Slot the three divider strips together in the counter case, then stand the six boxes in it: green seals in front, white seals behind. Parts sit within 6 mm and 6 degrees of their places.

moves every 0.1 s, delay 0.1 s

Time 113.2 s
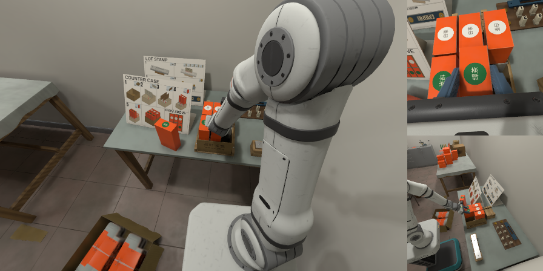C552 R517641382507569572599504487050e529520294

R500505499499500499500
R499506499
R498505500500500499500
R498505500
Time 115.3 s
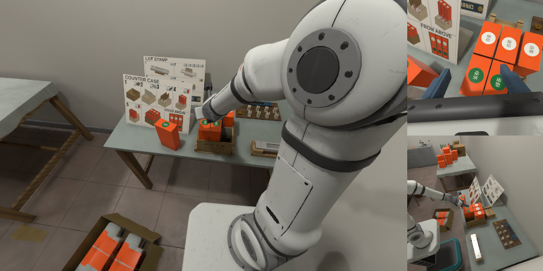C552 R499627380485575564596496527085e532516281

R465502496497481501500
R465503496498481501500
R464503496500480502500
R464504496501480503500
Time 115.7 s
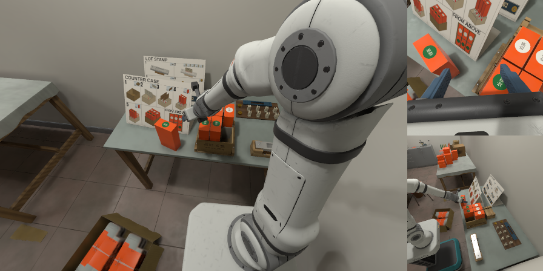C552 R485628378469578554585498552085e530517285

R464505497501480504500
R463507497502480505500
R463509498503480505500
R465511499504481505500
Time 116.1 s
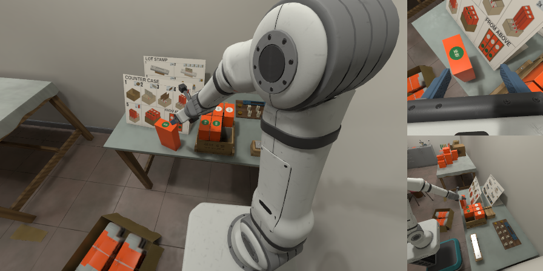C552 R470630376451575544567501574085e526519291

R471513501504484505500
R478514503504487505500
R487509502
R495504501501497502500
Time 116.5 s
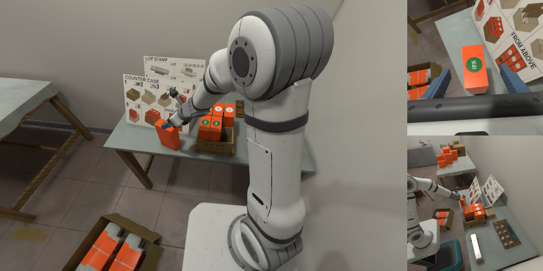C552 R458635377437569534548501587085e521524301

hold
hold
R493512504
R486523507500500499460
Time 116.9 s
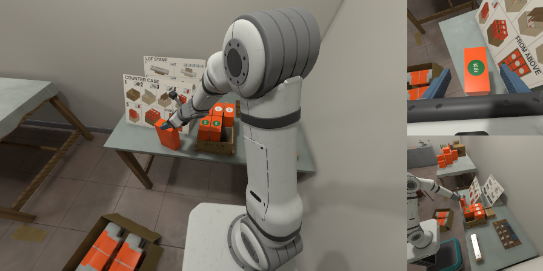C552 R456637377435568533546501589085e520525303

R486529507500500499460
R491524505500500500460
R497513501500501501460
R499505500500501500467
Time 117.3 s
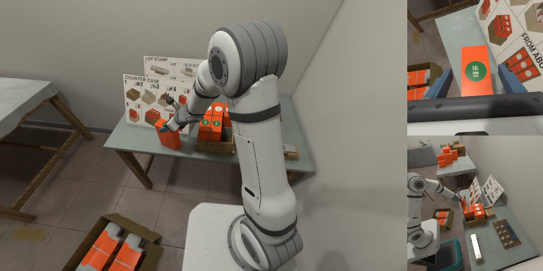C552 R452646379435569533546500589074e515530311

hold
hold
hold
hold
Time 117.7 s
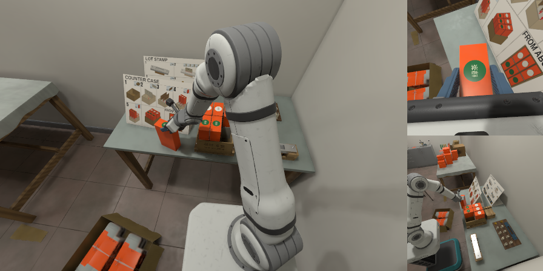C552 R451648379435569534547501588050e514531311

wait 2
R500487500
R500472500501500500500
R500455500503500501500
R501447500504501502500
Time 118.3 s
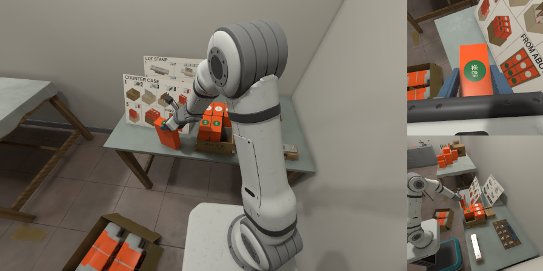C552 R452643379436569534547500588050e516529308

R502443502506507501500
R504443503508513501500
R510447502507517501500
R517452502505518501500
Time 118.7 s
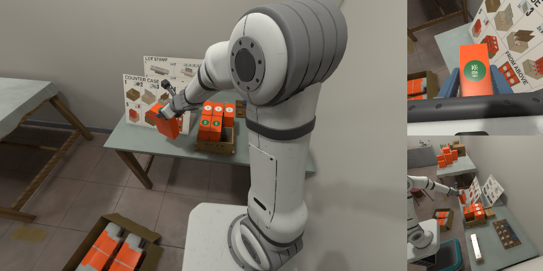C552 R452621380439565545555494584050e522520293

R524457502504519501500
R527460501503520501500
R530463500501520501500
R532465500500520502500
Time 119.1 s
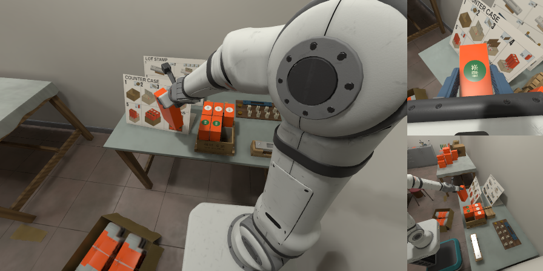C552 R461604381453562563575490565050e530515278

R535468500498520503500
R536469500497519503500
R536470499497519503500
R536472499497519503500
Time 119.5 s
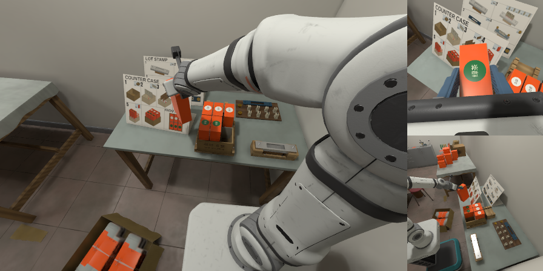C552 R474591381470562572590493543050e536514267

R536476498496519504500
R537480498495519504500
R538487498493518504500
R539493498492518503500
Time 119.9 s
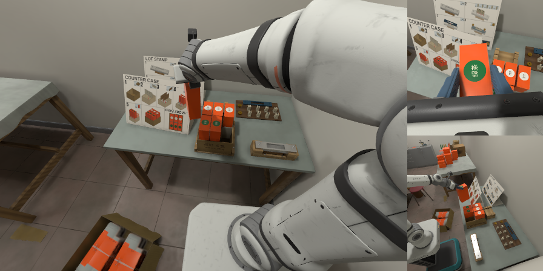C552 R489582380487566574598500517050e541513259

R542500497492518503500
R545504496492517502500
R550511496495512501500
R553518496497506500500
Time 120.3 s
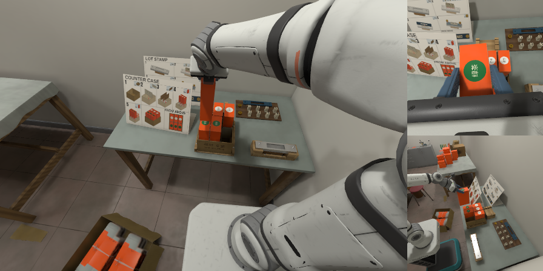C552 R506581378502574567600504493050e542514256

R552525497
R548530498500501499500
R538540502
R527547505
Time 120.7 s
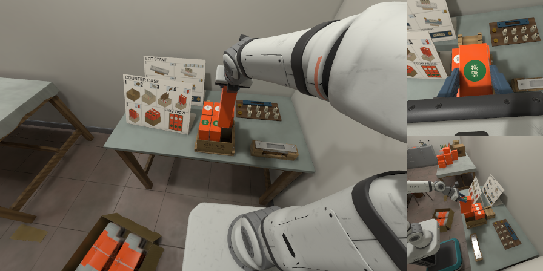C552 R526590377505576565599504487050e542514253

R513548508
R501544508
R495533506
R495523504
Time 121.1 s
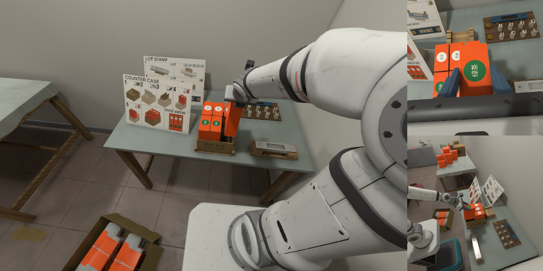C552 R533609380506576565599504486050e540514264

R497515503
R497512502
hold
hold
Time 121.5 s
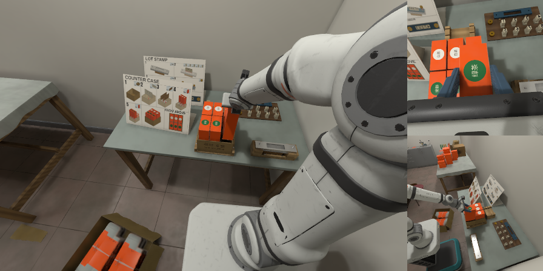C552 R532617381506576565599504487050e539514271

R500499499
hold
hold
hold
R500499499
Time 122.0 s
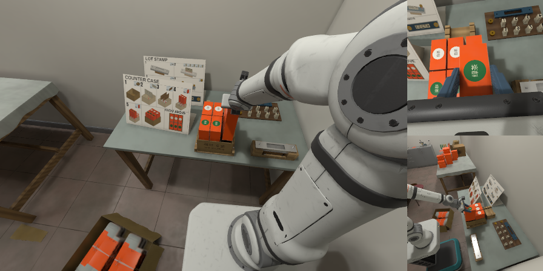C552 R532617381506576565599504487050e539514271

R500500499501500501500
R500502499
R500504499
R500504499
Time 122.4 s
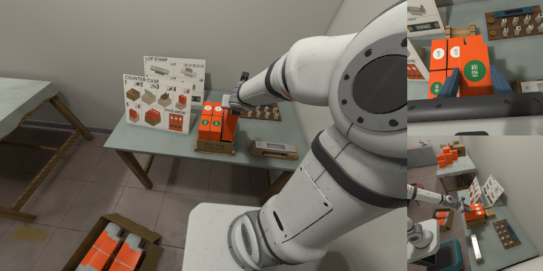C552 R532618381505575566599505487050e539514271

R502503499
R504503500
R503503500
R502502501
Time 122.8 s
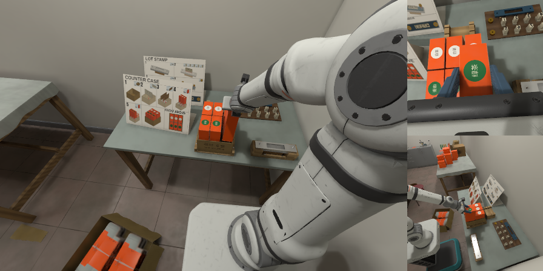C552 R533620381505575566599505487050e539514272

R501500503
R502499505
R501498506
hold
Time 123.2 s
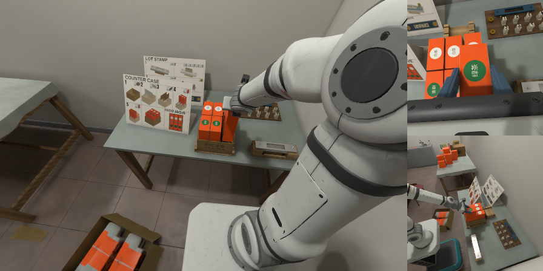C552 R533620382505576565599505486050e539514274

R501498502
R501500501
R501502500
R500502499501500499500
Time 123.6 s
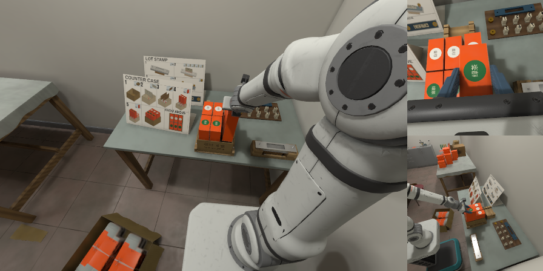C552 R533621383505576565599505486050e538514275

R499502497
R499503497501500499500
R499504497501500499500
hold
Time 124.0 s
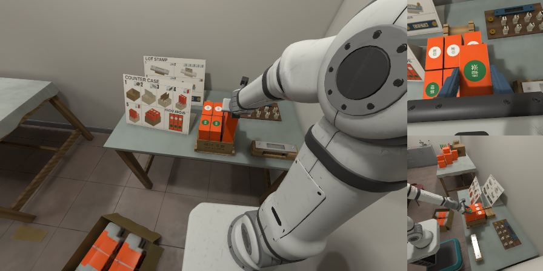C552 R533622382506575566599505486050e538514275

hold
R500500500
hold
R500499500
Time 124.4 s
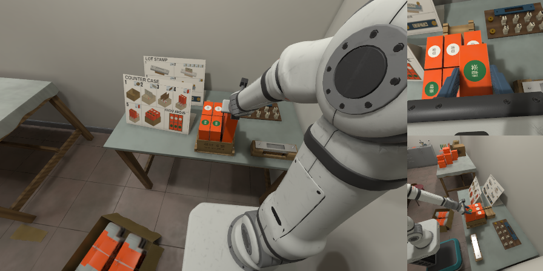C552 R532623381506575566599504486050e538515276

hold
hold
R500500499501500500500
R500502498502500500500
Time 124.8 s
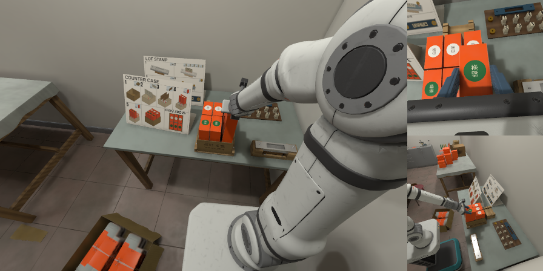C552 R532623381506575566599504486050e538515276

R500504497503500499500
R499505496503500499500
R500507494503500499500
R499510494504500499500
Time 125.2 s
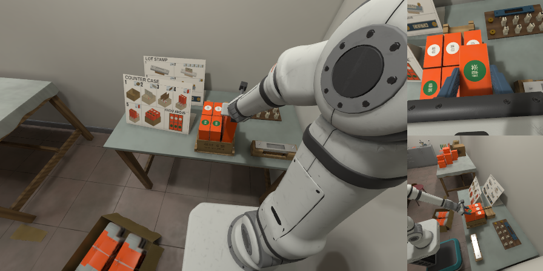C552 R532625380506572569599504486050e538515276

R499519494504500500500
R499528496
R499532498
R499528500
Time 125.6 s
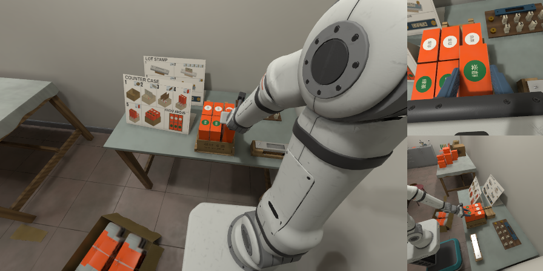C552 R532634378506569572599505487050e537516282

R499517500
R500506499
hold
hold
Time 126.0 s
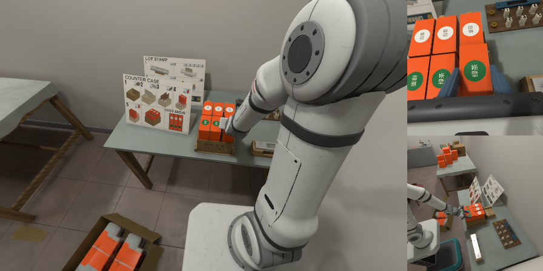C552 R531640378506569572599505487050e535518290

hold
R500502500
R500504500
R500506500
R500505500
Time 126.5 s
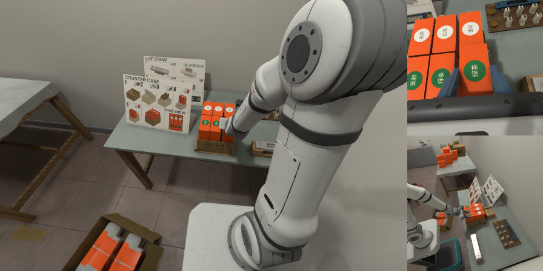C552 R531641378506569572599505487050e535518292

R500505499499500499500
R499505499
R499505499
R499505499500500499500
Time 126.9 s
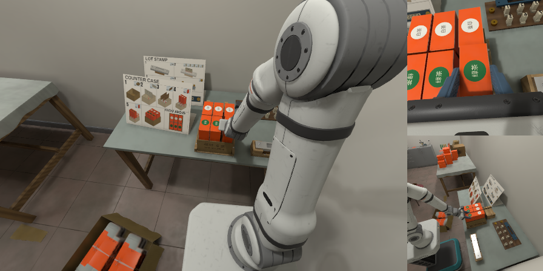C552 R531643378507569572599504487050e535519294

hold
R500501500500500500510
R500501500499500500505
hold
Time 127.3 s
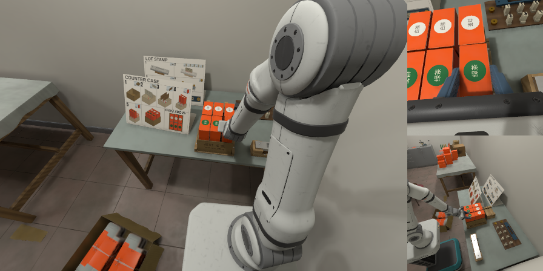C552 R531644378508569572599503487050e534520296

hold
hold
hold
R500487499
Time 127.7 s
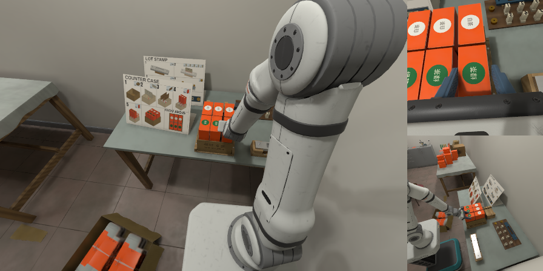C552 R531645378508569572599503486055e534520296

R500474497500500500530
R499460493
R498457489
R498459487
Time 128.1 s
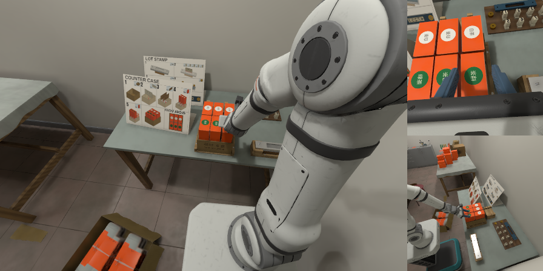C552 R531633377508569572599503486061e536517285

R498466486
R498475489
R498483492
R500491496
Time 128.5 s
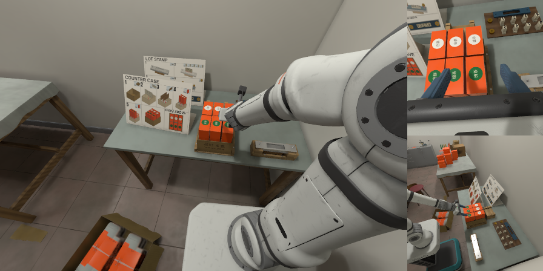C552 R530621372508570571599503486085e539514267

hold
hold
hold
hold
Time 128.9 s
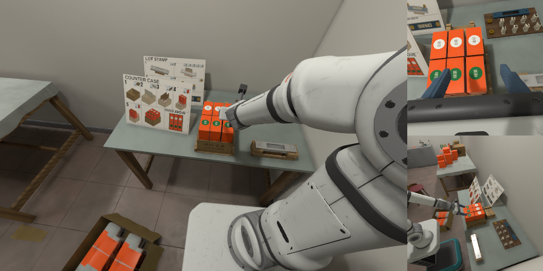C552 R530619371508570571599503486085e540514263

hold
hold
hold
hold
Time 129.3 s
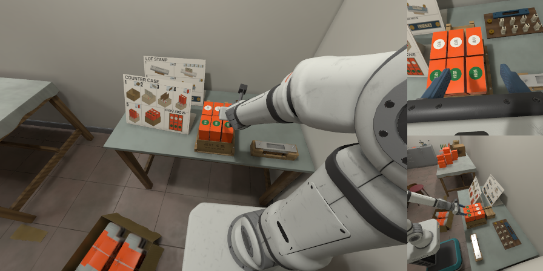C552 R530619371508570571599503486085e539514263

hold
hold
hold
hold
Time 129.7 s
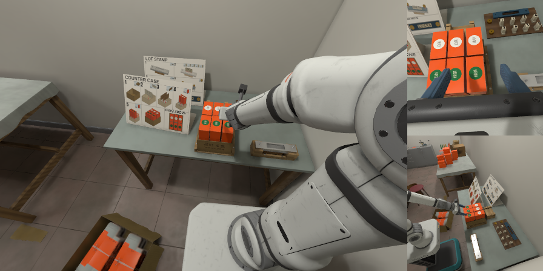C552 R530619371508570571599503486085e539514263

done
